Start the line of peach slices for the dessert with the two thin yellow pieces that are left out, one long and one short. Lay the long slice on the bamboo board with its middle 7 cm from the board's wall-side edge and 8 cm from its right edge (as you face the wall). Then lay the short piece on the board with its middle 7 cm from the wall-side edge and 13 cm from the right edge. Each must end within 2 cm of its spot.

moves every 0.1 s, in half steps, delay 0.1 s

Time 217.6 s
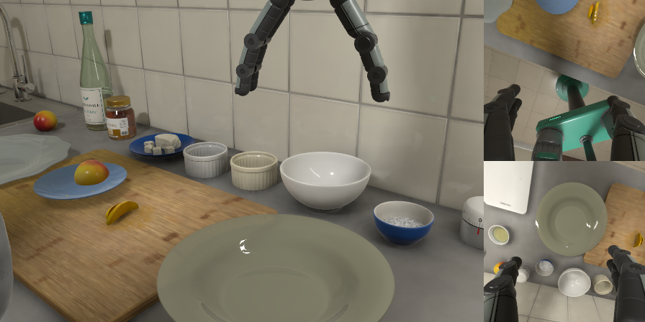C522 R517530378500600500407500537126t500425646i512574647m488574647e482452327 L407533379500600500593500462126t500575645i512426647m488426647e377453325

hold
R496504502500506500500t500506500i500494500m500494500
R488508507500516500500t500512500i500489500m500489500
R478514511500532500500i500489500m500489500
R471520513500546500500t500510499i500490499m500490499
R459528520500558500500t500507500i500489500m500489500
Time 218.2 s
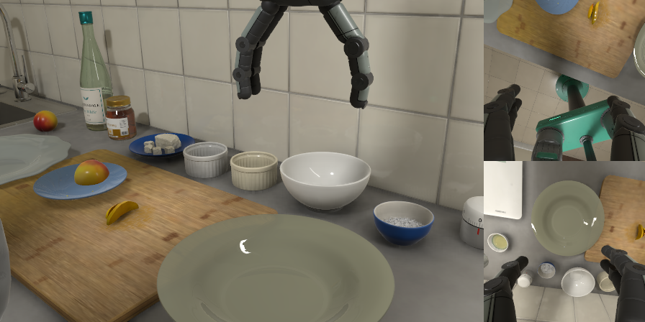C522 R514532380500600500415500552109t500436646i512563647m488563647e480452328 L407533379500600500593500462126t500575645i512426647m488426647e377453325

R449532524500566500500t500506500i500489500m500489500
R443534529500568500500t500505500i500488500m500488500
R443536529500568500500t500506500i500489500m500489500
R441538529502570502500t500507500i500489500m500489500
R439538527502570502500t500508500i500488500m500488500e439526531
